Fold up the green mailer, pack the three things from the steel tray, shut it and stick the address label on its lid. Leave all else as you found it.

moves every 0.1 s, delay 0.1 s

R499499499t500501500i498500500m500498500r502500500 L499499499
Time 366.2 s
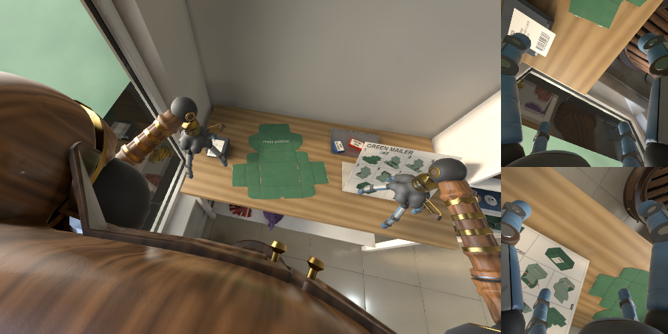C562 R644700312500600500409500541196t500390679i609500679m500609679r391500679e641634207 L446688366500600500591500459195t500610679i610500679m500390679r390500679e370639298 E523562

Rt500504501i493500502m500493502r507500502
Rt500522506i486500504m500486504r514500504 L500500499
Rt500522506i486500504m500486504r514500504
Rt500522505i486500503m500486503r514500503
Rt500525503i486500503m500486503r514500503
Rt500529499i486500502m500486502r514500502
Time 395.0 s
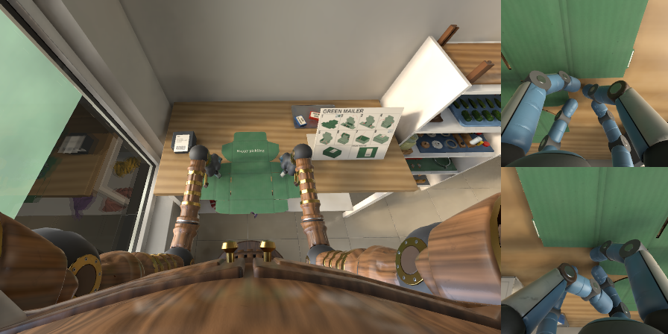C562 R553742375500597524429483569000t500534620i523502674m500530679r470500679e556674254 L446742376501597525429518432020t500510677i524502675m500470679r470500679e437674255 E499562

Ri513491505
Rt500500501i513491505
Ri512491505
Rt500500499
Rt500500498
Re504500500
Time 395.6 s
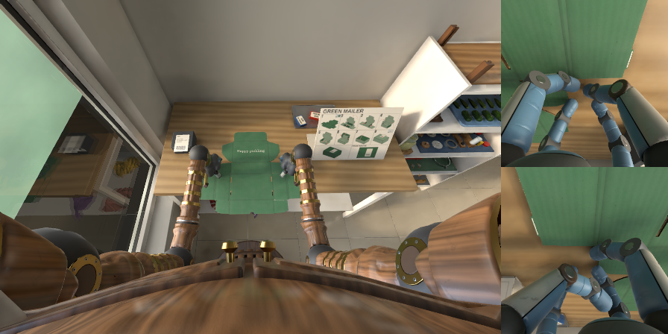C562 R553742376500597524429483569000t500534622i524500674m500530679r470500679e556674254 L446742376501597525429518432021t500510676i524501675m500470679r470500679e437674255 E499562

Rt500499500
Rt500500501
hold
hold
R500504497
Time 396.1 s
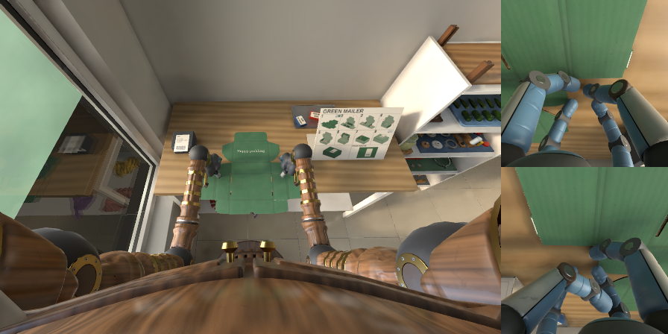C562 R553742376500597524429483569000t500534621i524500674m500530679r470500679e556674254 L446742376501597525429518432021t500510677i524501675m500470679r470500679e437674255 E499562

Ri512493505
Rt500500499i512494505
R501502496500500500500i512495505 L499504498t500499502i504499503
R500486494499501503500i512496505 L500492501t500500501i501500501
R498469490499502506500i511498505e506501496 L502479504499499501500t500501500i501500500m500499500r499500500
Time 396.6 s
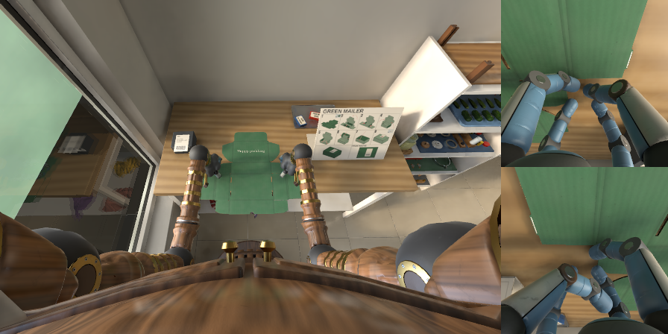C562 R553742375499597524430483569000t500535621i525498674m500530679r470500679e557674254 L446742376501597525429518432020t500510677i524501675m500470679r470500679e437674255 E499562

R494469482499504511500t500500501i503503503 L515479505498499500500t500508499i503500499m500497500r497500500
R489472470498506517500i498504501 L529490501496500500500t500516501i512499502m500491500r491500500
R487476461497508521500i495503500 L535498498495500500500t500520501i519499503m500487500r486500500
R487486461497507521500 L537500498495500500500t500520501i522499503m500483500r483500500
R488494466497506518500 L537501498494500500500t500521501i522500501m500482500r482500500
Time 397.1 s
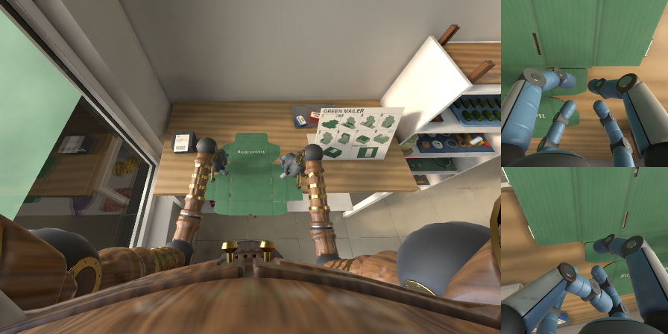C562 R549730364481596522441471575000t500535621i533499680m500530679r470500679e562674244 L457735376500598519429513430042t500524678i535501678m500463679r463500679e438673260 E499562

R487495468497506518500 L536501499494500500500t500523501i521500500m500481500r482500500
R486495468497506518500i499501500 L535501499495500499500t500523501i520500500m500481500r481500500
R486495467497506518500e512494469 L535501499495500499500t500515500i512500500m500488500r488500500
R484496466497506518500 L535501499495500499500i505500500m500495500r495500500
R482497464498506518500 L536501498495501499500i499500500m500501500r501500500
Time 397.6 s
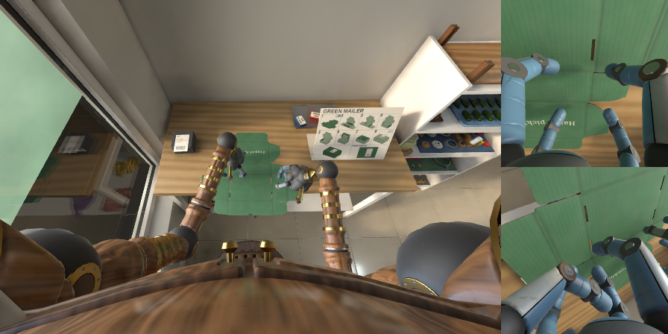C562 R540727346453586522462458582000t500534622i530500679m500530679r470500679e568672226 L477736376499600509430506429101t500558679i565500679m500437679r437500679e441671272 E499562

R476500461501506517500 L536501498495501499500i497500500m500503500r503500500
R470504459504505517500 L534500499495500499500i496500500m500504500r504500500
R466506459505504516500 L521502499i495500500
R464507460506504515500 L506504499
R463507460507504515500 L499506499
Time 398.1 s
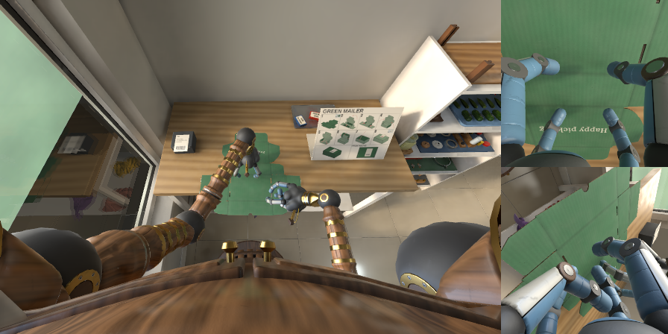C562 R524727327433567530485447584000t500535621i530500679m500530679r470500679e571664202 L495737375499600500430500429101t500559679i563500679m500439679r439500679e445667283 E499562

R464508460507505515500 L498506499
R464510461507505514500 L498506499
R465514462507504514500 L499505499
R471526471506504513500 L499506499
R478540482506504512500 L499507499
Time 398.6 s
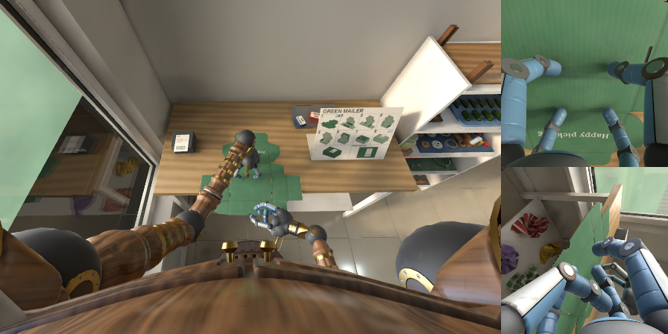C562 R504732307421543543507436576000t500535621i530500679m500530679r470500679e569655184 L495740375500600500429500429100t500559679i561500679m500440679r440500679e445667283 E499562

R483548491505503510500 L499508499
R487551497504502508500 L499511499i499499500
R490548502504501507500 Lr501499500
R491544505503501506500 L499511499i498498501
R492534517502501504500m498500500
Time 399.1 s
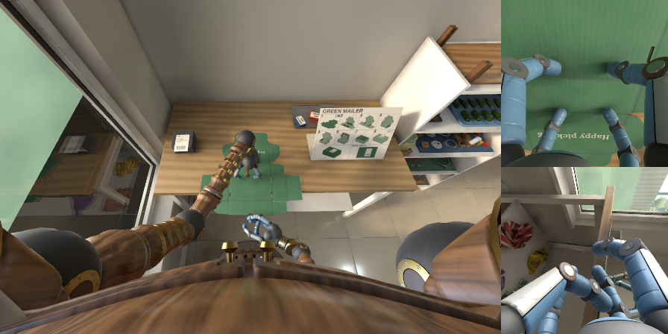C562 R496757304417522551524431568000t500535621i530500679m501530679r470500679e558663199 L495741376500600501430501429100t500560679i561501678m500440679r440501678e445667285 E499562

R494518535
R497501532499500500500 Li497498501
R498484507 Lr501498501
R499474490 L499511498i497497501
R500469489500500498500m501501500 Li496496501m499499501
